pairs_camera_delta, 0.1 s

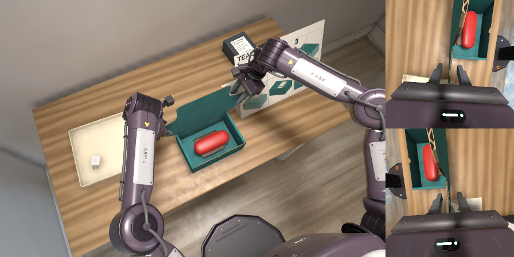R 168 -124 949, -31 49 81, -44 -83 34, 36. L -97 -2 898, 30 22 93, 44 83 -34, 36. Base. Camera 1025, 0 -38 -93

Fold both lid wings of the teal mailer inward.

R: position x=+0 y=+0 z=+0 grip=-5 | L: position x=+0 y=+0 z=+0 grip=-5 | base forward=+0 left=+0 turn_left=+0.0
